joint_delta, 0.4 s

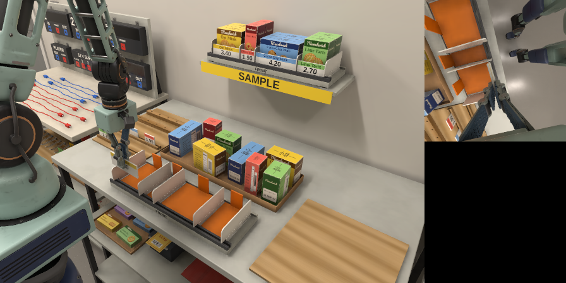R joints -5 24 15 138 -9 19 -63, 332 117 132, -1 5 -100, -100 -1 1, 3. Torso joints 438. Base. Camera -111 -559 665, 67 52 -52, 61 -79 -1

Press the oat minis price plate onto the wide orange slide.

R500521500491497495496497 B500500500
